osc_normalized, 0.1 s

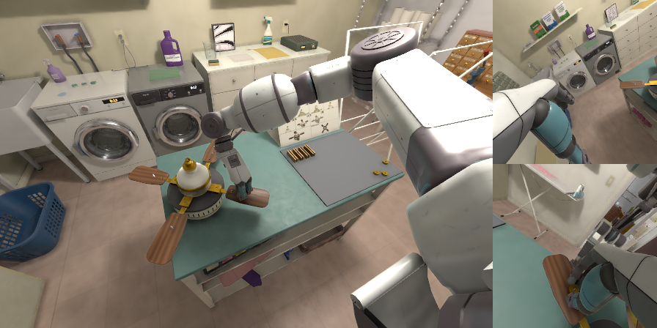R 531 -188 122, 0 0 -100, -100 -2 0, 15, tips 21 40 153, 34 76 155, 9 75 154. L 455 477 558, 0 0 -100, -100 0 0, 119, tips 21 14 152, 30 -130 154, 6 -130 154. Base. Head -25 46. Camera 151 -34 686, 63 -29 -72, -42 -91 0

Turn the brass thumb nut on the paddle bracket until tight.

[0.000, -0.002, 0.000, -0.002, -0.001, -0.302, 1.00, 0.000, 0.000, 0.000, -0.003, -0.007, -0.001, 0.000, 0.000, 0.000, 0.000, 0.000, 0.000, 0.000, 0.000, 0.000, -1.00, 0.000, 0.000, 0.000, 0.000, 0.000, 0.000, 0.000, 0.000, 0.000, 0.000, 0.000, 0.000, 0.000, 0.000]
